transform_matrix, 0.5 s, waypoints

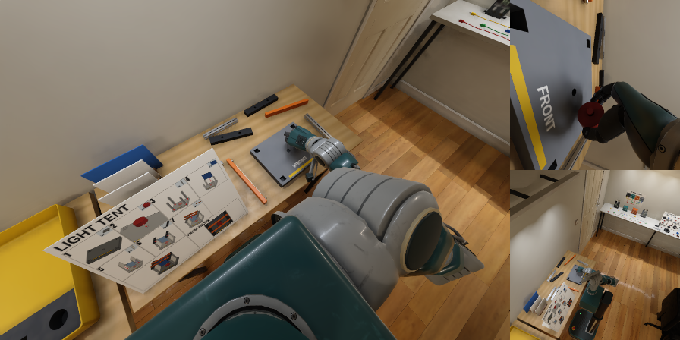R 348 -439 78, 35 -62 -71, 87 49 0, 52, tips 16 12 125, 24 79 125, 6 79 125, -10 43 56, -22 42 51. Base. Head -35 63. Camera 101 -41 662, 36 -26 -90, -58 -81 0
matrix: -0.348 0.870 0.348 0.348 0.615 0.492 -0.616 -0.439 -0.707 -0.001 -0.707 0.078; gripper: 0.052; thumb: 0.016 0.012 0.125; index: 0.024 0.079 0.125; middle: 0.006 0.079 0.125; ring: -0.010 0.043 0.056; little: -0.022 0.042 0.051
base: 0.000 0.000 0.000
head: -0.619 1.107

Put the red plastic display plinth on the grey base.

matrix: -0.348 0.872 0.345 0.350 0.616 0.490 -0.617 -0.441 -0.707 -0.002 -0.707 0.077; gripper: 0.037; thumb: 0.018 0.035 0.121; index: 0.023 0.065 0.124; middle: 0.006 0.071 0.123; ring: -0.010 0.042 0.056; little: -0.021 0.041 0.051
